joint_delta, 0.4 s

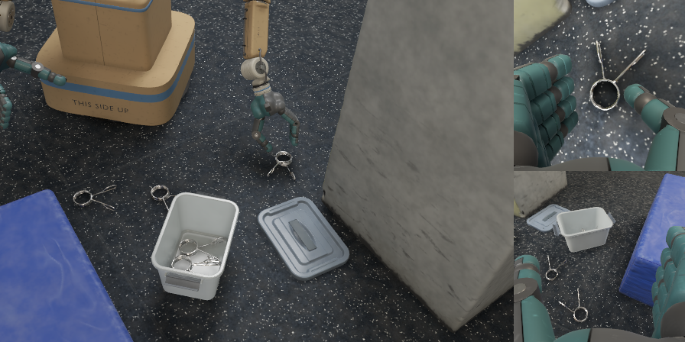R joints 42 14 108 61 -73 44, 660 6 456, 37 83 -41, 92 -39 5, 156, tips 0 -96 181, 43 93 184, 14 93 184, -14 93 184, -43 93 184. L joints -14 42 85 -11 -27 145, 292 666 93, 40 47 -79, 35 -87 -34, 65, tips 0 47 180, 43 -44 184, 14 -44 184, -14 -44 184, -43 -44 184. Torso joints 20. Camera 1731 715 1454, -68 -6 -73, -16 98 8

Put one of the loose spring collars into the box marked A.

L573471377486556483501t500501500i500500500m500500500r500500500l500500500
